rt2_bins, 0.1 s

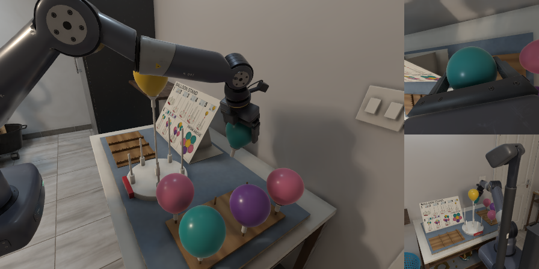R 750 -143 1073, 41 17 -89, 19 -98 -10, 98. Base. Camera 321 -549 1340, 50 74 -45, 84 -54 5

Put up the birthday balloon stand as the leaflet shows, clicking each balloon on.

0 131 118 120 129 121 145 50 128 128 128
